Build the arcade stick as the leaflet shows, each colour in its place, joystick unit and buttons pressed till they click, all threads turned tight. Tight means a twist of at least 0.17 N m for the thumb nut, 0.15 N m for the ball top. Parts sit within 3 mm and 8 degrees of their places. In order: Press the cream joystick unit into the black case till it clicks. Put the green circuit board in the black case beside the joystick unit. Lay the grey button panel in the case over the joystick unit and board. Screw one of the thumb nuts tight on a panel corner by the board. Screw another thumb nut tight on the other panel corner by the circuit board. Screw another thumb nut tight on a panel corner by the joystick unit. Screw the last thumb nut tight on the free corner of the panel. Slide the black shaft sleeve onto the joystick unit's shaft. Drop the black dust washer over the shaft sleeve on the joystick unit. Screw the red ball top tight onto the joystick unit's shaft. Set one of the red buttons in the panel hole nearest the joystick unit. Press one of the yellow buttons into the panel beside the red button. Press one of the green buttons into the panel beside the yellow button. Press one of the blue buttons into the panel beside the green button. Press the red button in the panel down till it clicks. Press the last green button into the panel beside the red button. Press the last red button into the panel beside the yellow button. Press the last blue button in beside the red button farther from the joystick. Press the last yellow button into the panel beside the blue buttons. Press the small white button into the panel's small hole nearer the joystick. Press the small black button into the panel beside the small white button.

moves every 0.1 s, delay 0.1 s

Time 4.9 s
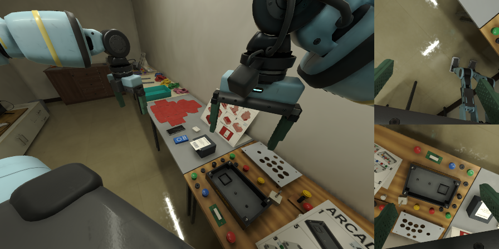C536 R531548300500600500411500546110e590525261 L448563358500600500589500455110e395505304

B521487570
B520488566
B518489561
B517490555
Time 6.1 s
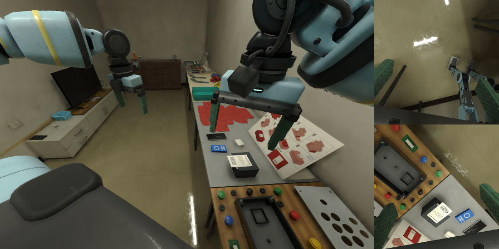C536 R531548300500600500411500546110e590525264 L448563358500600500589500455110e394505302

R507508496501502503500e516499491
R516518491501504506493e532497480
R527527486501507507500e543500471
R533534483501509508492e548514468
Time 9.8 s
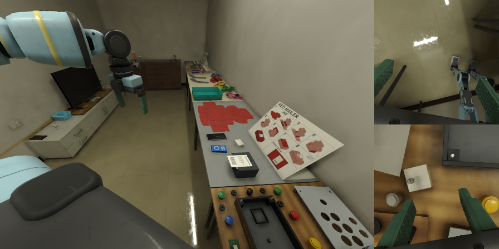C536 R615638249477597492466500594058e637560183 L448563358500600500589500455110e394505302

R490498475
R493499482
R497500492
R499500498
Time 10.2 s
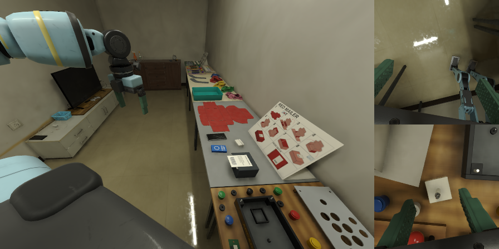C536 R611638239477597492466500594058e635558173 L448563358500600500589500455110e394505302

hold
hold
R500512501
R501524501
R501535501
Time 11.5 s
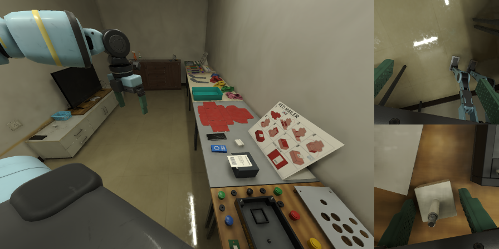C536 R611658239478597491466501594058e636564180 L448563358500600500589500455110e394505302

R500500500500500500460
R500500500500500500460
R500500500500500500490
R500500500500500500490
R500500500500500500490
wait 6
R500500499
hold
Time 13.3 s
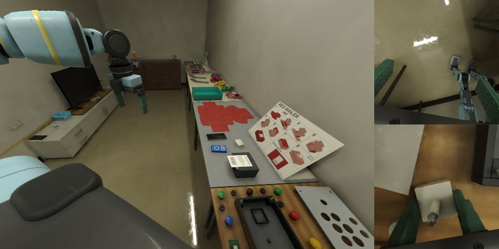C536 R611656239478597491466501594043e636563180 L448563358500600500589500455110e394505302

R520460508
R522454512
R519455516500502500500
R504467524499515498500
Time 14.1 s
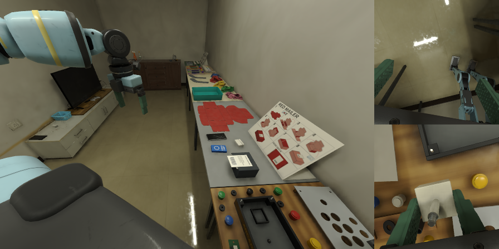C536 R616629256482598498502503600043e637558183 L448563358500600500589501455110e394505302

R467506538501539498500
R466511539502540499500
R466514540503541499500
R466517540503541500500
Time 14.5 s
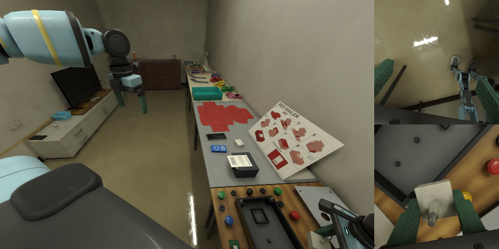C536 R601632273488599508557500582043e637562199 L448562358500600500589501455110e394505302

R467520539503541502500
R468522537504540503500e484522539
R470521535505538503500
R478519526504528503500
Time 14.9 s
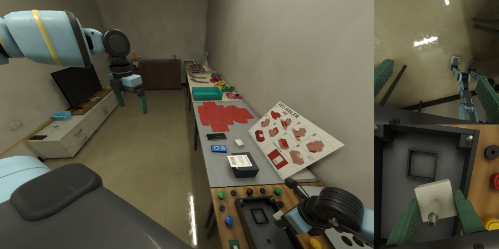C536 R587641291495598519594498534043e631572218 L448563358500600500589501455110e394505302

R488519513502516502500
R496512505
R500505501501502500500
hold
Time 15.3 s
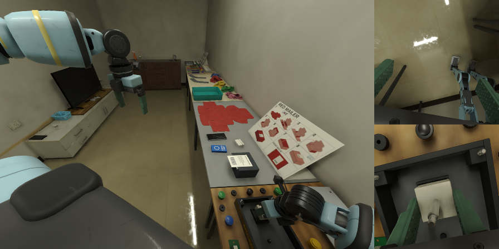C536 R580648298498597523600500507043e626579225 L448563358500600500589501455110e394505302

hold
R498504499
R497510498500499500500
R497511498
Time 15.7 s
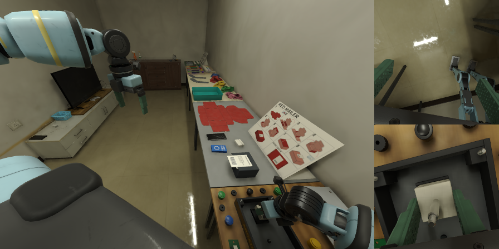C536 R580649298499597524600500506043e626580225 L448563358500600500589500455110e394505302

R499509499
hold
R501502500
hold
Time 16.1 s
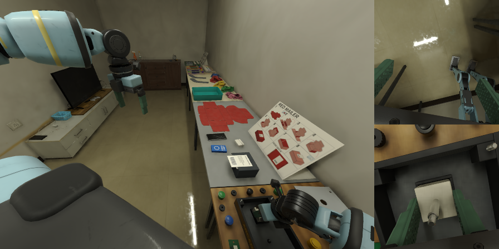C536 R579653298498597524600500507043e625582225 L448563358500600500589500455110e394505302

hold
R500505500
R500510500
R500512500
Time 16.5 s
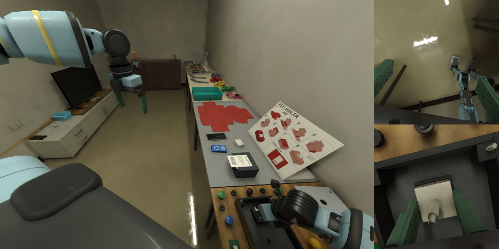C536 R580654298498597524600500507043e625582225 L448563358500600500589500455110e394505302

R500513499
R500518499
R500520499499500500500
R501514499
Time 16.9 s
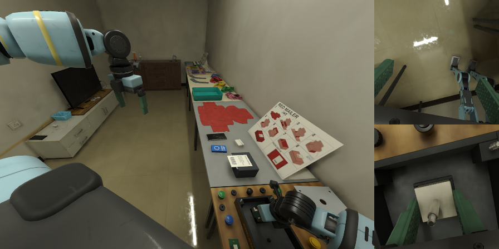C536 R580656299499597525600500507043e624583226 L448563358500600501589500455110e395505303

R501508499
R500502499
R500498499e501495502
R500497499
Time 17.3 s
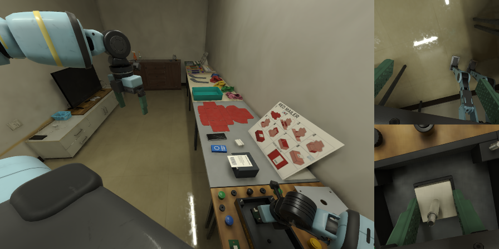C536 R579655298499597525600499507043e624583225 L448563358500600500589500455110e394505302

hold
hold
hold
R500498499499500500510
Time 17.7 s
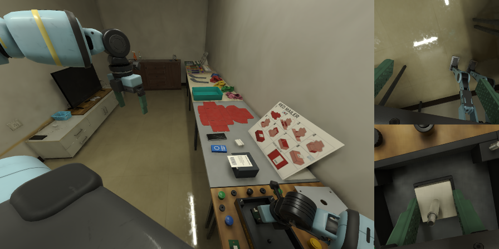C536 R579655298499597525600499507043e624582225 L448562358500600500589500455110e394505302

R500497499499500500509
R500490499
R500481499
R501469500498500500500
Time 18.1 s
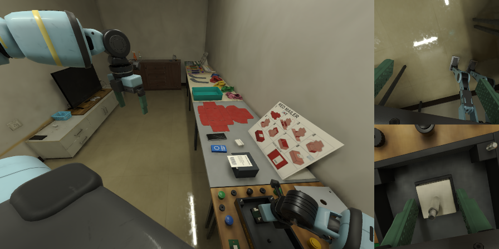C536 R579652298499597525600499507052e625581225 L448563358500600500589500455110e394505302

R500459500498501500500
R500452500498501500500
R500448499497501500500
R500446499497501500500e505472506
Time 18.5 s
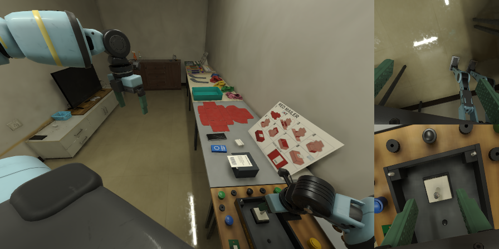C536 R579636298499597523600499506052e627574226 L448563358500600500589500455110e394505302

R499446499497501500500
R498446498
R495447496497500501497
R490448492497501500500
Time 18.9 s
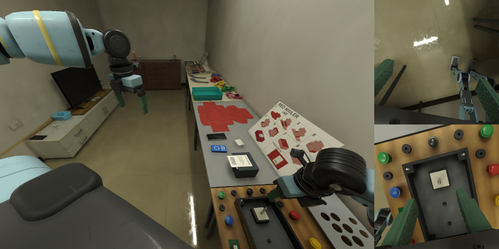C536 R579609297499598519600500504052e629562229 L448563358500600500589500455110e394505302

R483452487497501500500
R474460481496501500500
R467471475496501500500e492480516
R461489471496501500500
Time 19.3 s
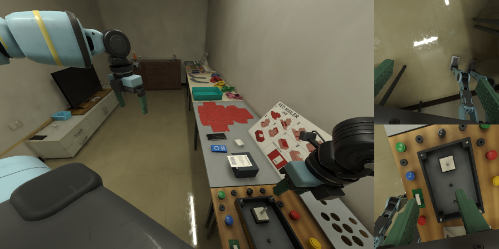C536 R570589290499599514600500503049e628552233 L448563358500600500589501455110e394505302

R460507470495502500500
R466526474495502500500
R473540480496501500500
R481548486497501501500
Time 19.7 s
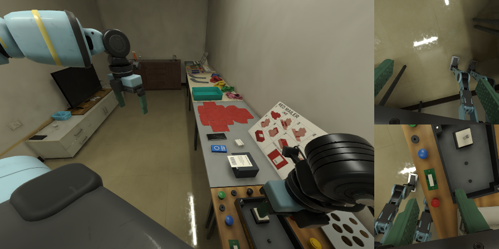C536 R554595278500600508600500500049e623551241 L448563358500600500589500455110e394505302

R487552490497501501497
R490554492497501500500
R492553494498501500500e494528499
R495554496499501500500e495527496
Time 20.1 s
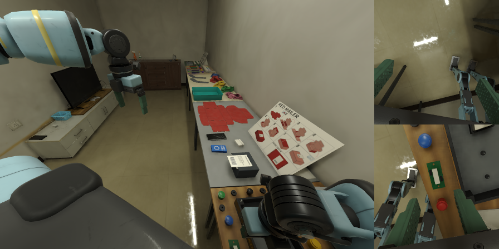C536 R548615274500600504600500499046e619565244 L448562358500600500589501455110e394505302

R497554498499501500500
R498552498498501500500
R498548499
R499537499
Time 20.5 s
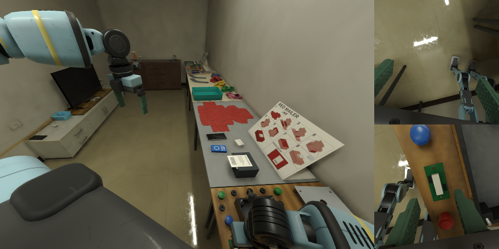C536 R547639273500600501600500497046e616578242 L448563358500600500589500455110e394505302

R500525499500500500500
R500512500
R500504500
hold
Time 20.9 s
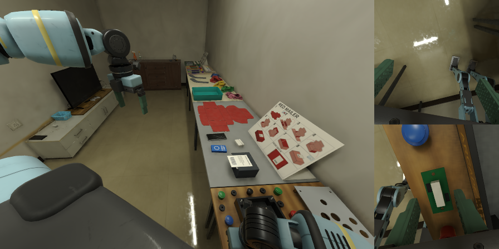C536 R546651272500600500600500497046e615584240 L448563358500600500589500455110e394505302

hold
Re501495503
Re501484510
Re500473515
Re499468518
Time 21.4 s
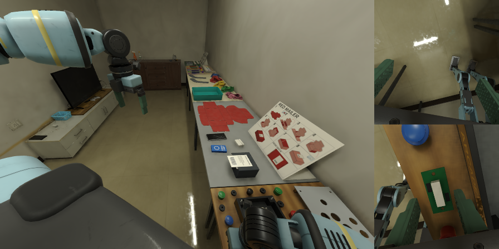C536 R546651272500600500600500497046e615581242 L448562358500600500589501455110e394505302

Re496467519
R500500499499500500500e494468518
Re492467518
Re489467518
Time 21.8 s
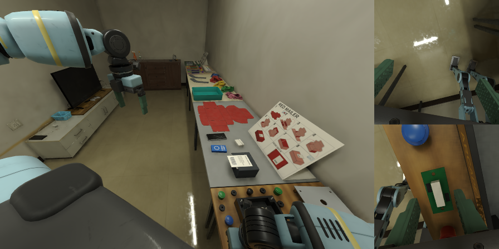C536 R546651272500600500600500497046e613567250 L448563358500600500589501455110e394505302

Re486467518
Re484467517
R500501500e481469516
R501500500e483475513
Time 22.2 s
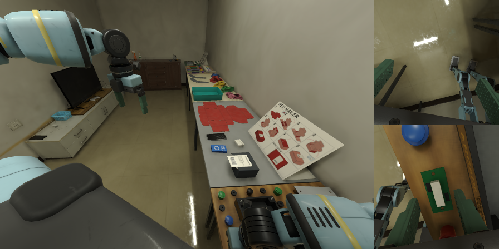C536 R546651272500600500600500497046e607552258 L448563358500600500589501455110e394505302

Re491487506
hold
hold
hold
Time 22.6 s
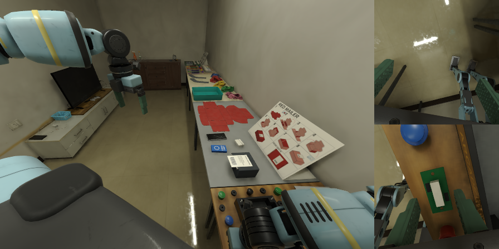C536 R547651272500600500600500497046e603545261 L448563358500600500589500455110e394505302

hold
R499511495500500500485e506519496
R499522491500499500481e511537492
R500525493e510539490
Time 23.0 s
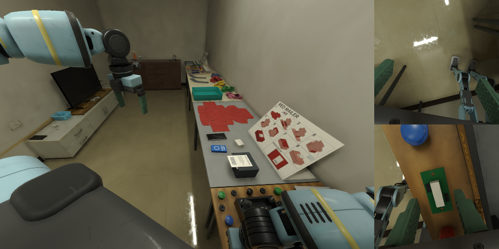C536 R546653272500600500600500497043e604549260 L448563358500600500589500455110e394505302

R500521498e506531491
R500512500e503518494
R500505500
hold
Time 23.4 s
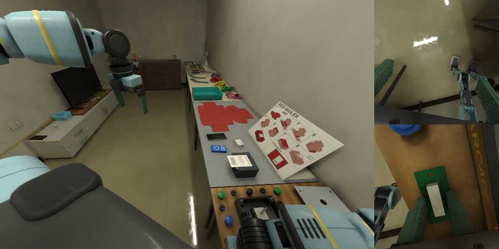C536 R546662270500600500600500498027e607562257 L448563358500600500589500455110e394505302

R500500500500500500483
hold
hold
hold
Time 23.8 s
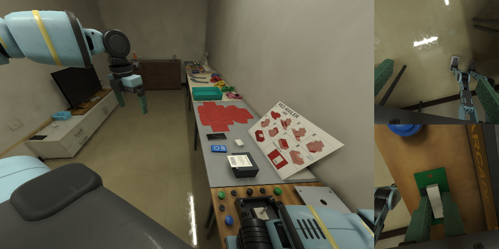C536 R546662270500600500600500498013e607562257 L448563358500600500589500455110e394505302

hold
R500500500500500500497
R500500500500500500497
R500500500500500500506
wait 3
R500489500
R501477500
R508468500500498500500
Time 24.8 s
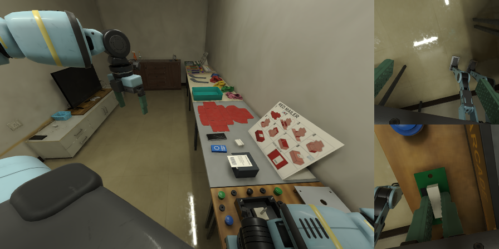C536 R546658270500600500600500498013e608561257 L448563358500600500589500455110e394505302

R518465499500496500500e516467488
R534475499500496500500e527477474
R547489499500497500500e536494459
R552500499500497500500e536507453
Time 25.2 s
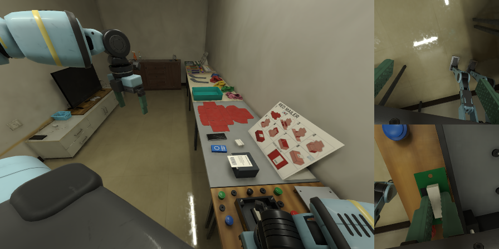C536 R557646269500600500600500503013e616550250 L448563358500600500589500455110e394505302

R547506499500497499500e527508460
R528514499e514514477
R508518500500499500500e504520491
R500513501e500515497
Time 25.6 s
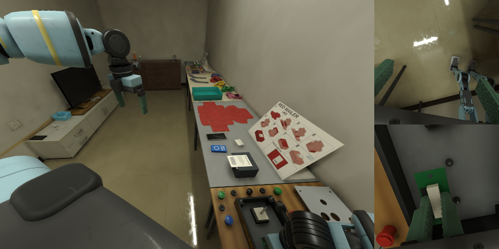C536 R573650269500600500600500506013e627554234 L448563358500600500589500455110e394505302

Re500505499
hold
hold
R508502501
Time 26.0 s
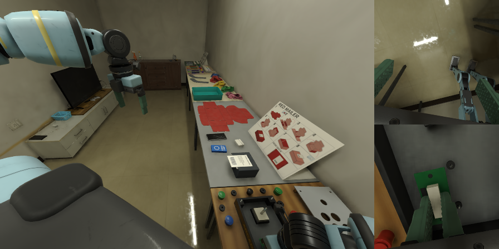C536 R573652269500600500600500507013e627558233 L448563358500600500589500455110e394505302

R515505501
R516506501
R514506502501499499500
R508506501
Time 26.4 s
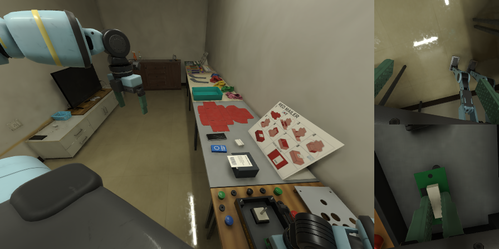C536 R579654269500600500600500507013e629558230 L448562358500600500589500455110e394505302

R502507500
R500507500
R500506500
R500504500
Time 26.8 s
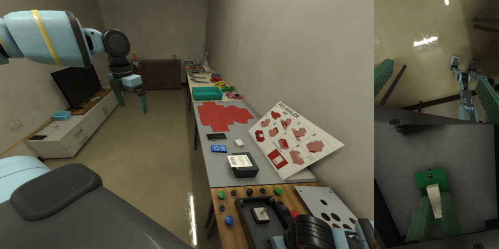C536 R580657269501600501600499508013e629559229 L448563358500600500589500455110e394505302

hold
hold
hold
R500500500500500500510
R500500500500500500509
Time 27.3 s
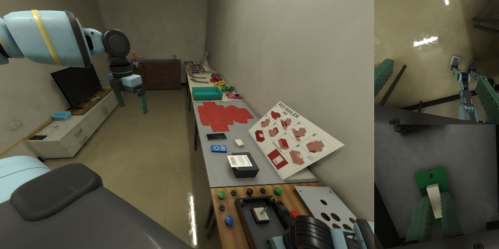C536 R580658269501600501600499508013e629560230 L448563358500600500589500455110e394505302

hold
hold
R500494500500499500500
R500484500500496500500
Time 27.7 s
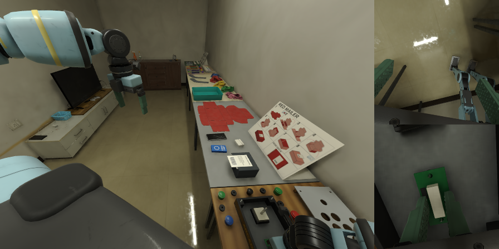C536 R580658269501600501600499508022e629560230 L448562358500600500589500455110e394505302

R505479502500486500505
R514481504500472500500e506486489
R527485507499465500505e508488483
R541488511499465500500e508487481
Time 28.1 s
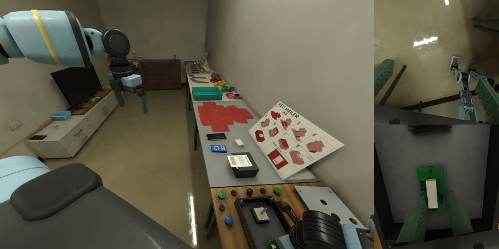C536 R583650270501600501595499530027e631555227 L448563358500600500589500455110e394505302

R551490514500468500500e508490479
R557491516500472500500e508498478
R561492516500474500505
R562493516500476499500
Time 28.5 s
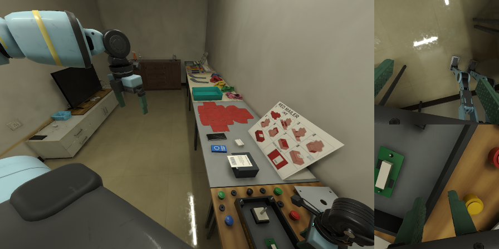C536 R604646276500600500571500571031e634551218 L448563358500600500589500455110e394505302

R562493517500477499500
R561495517500476499500
R560497516500473500506
R556498516500470500500
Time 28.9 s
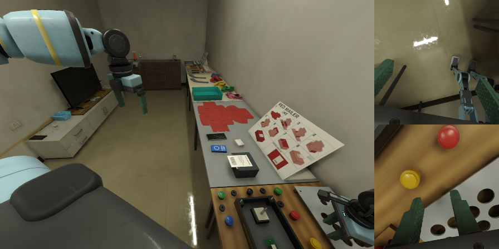C536 R631643283500600500541500591036e635552216 L448562357500600500589500455110e394505302

R548500513501467499504
R533504509501465499500
R520505505500469499500
R509504503500482499500
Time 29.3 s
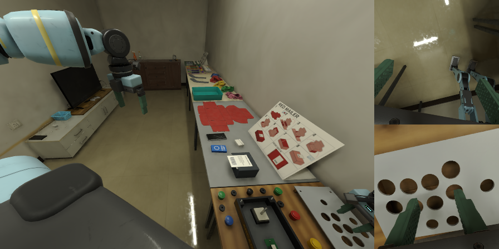C536 R652643288500600500494500600046e633556221 L448562357500600500589500455110e394505302

R503501501500494499500
hold
hold
R502508501500500500493
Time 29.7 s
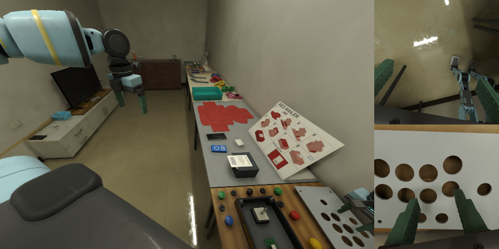C536 R654644289500600500478500598046e632557223 L448562357500600500589500455110e394505302

R505516502500500500484
R506522503
R506524503e492513513
R503521502
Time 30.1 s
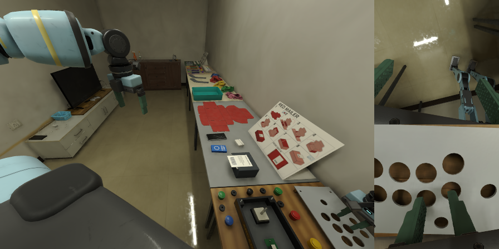C536 R656650290500600500478500598030e630561226 L448562357500600500589500455110e394505302

R501514500
R500508499
hold
hold
